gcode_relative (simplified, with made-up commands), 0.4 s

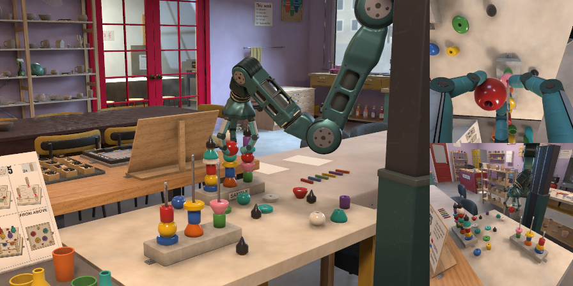R 375 233 254, 6 4 -100, -96 28 -4, 44, tips 0 -34 152, 19 11 149, -30 17 152. Base. Camera -886 930 549, 88 -44 -19, -45 -89 -1

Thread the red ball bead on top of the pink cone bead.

G91 G1 X-38.6 Y52.6 Z4.7 A-0.3 B0.0 C3.9 S29.1
